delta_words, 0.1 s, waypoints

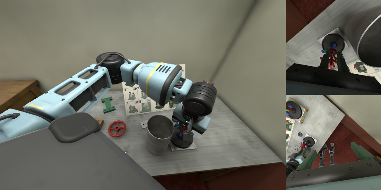R 462 138 113, 0 100 0, 81 0 -59, 110. L 181 382 217, 13 98 14, -76 1 65, 24. Base. Head 36 41. Camera 522, 0 66 75, 100 0 0

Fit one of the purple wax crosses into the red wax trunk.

R right 1 near 1 tipaway 0 L left 5 up 15 near 5 tipaway 0 B500500500 E498499
